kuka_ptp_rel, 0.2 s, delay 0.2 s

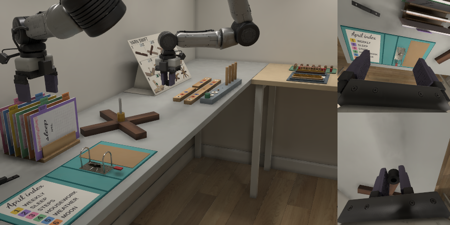R joints -16 24 -28 117 12 -91 126, 240 -193 130, 0 -1 -100, -100 2 0, 23. L joints -12 61 -11 112 54 -81 25, 330 448 239, 0 0 -100, 0 -100 0, 94. Torso joints 752. Base. Camera -456 1215 518, 42 -85 -32, -90 -44 -2

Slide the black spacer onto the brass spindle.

R: PTP_REL {A1 4.04, A2 -5.47, A3 -3.29, A4 -3.15, A5 -2.78, A6 -3.00, A7 1.56}
R: GRIP(0.0)
L: PTP_REL {A1 0.05, A2 0.01, A3 0.00, A4 0.05, A5 0.03, A6 -0.06, A7 0.03}
